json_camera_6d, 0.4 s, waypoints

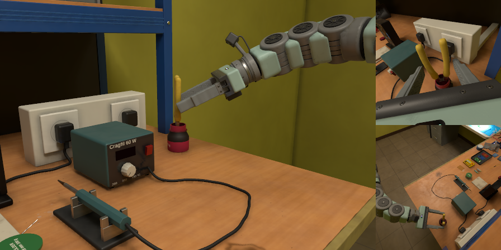R -15 -53 784, -89 45 4, -9 -27 96, 66. Base. Camera 269, 0 -97 -26
{"arm": {"position": [-0.015, -0.053, 0.784], "rotation": [-0.440, -0.854, -0.277, -0.088, -0.266, 0.960], "gripper": 0.066}, "base": [0.000, 0.000, 0.000]}

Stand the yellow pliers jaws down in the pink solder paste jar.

{"arm": {"position": [-0.013, -0.054, 0.784], "rotation": [-0.448, -0.850, -0.277, -0.084, -0.269, 0.960], "gripper": 0.078}, "base": [0.001, 0.000, 0.000]}
